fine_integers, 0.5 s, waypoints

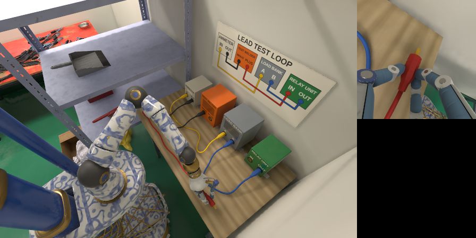R 411 -283 859, 0 -64 -76, -100 -1 1, 10, tips 0 -30 145, 5 2 147, -5 2 147. Base. Camera 246 -379 1708, 29 54 -79, 85 -52 -5
41088,-28306,85938,18267,-17972,6521,1034,0,-2971,14539,461,167,14698,-457,174,14690,0,0,0

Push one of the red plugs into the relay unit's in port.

46121,-27760,87710,21311,-15317,7504,4178,0,457,12683,-3600,-2057,10015,3536,-2042,10100,-2,-3,-4
